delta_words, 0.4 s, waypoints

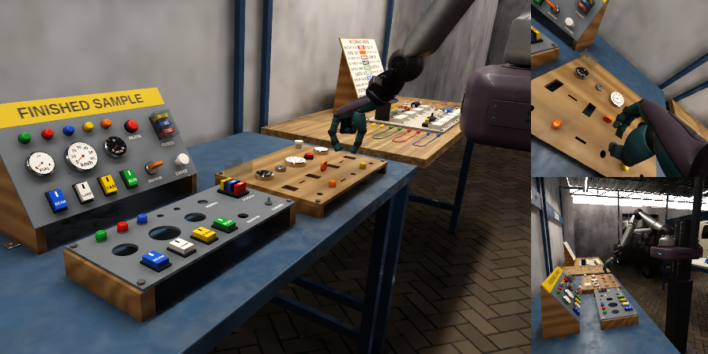R 212 264 1001, 0 100 0, -82 0 57, 25, tips 15 27 124, 24 67 126, 6 67 126, -10 40 66, -21 39 60. Base. Camera 335, 1 33 94, 100 -4 0

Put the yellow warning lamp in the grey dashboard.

R right 62 down 45 away 49 tipaway 0 close 1t500501500i500500500m500500500r500500500l500500500 B500500500
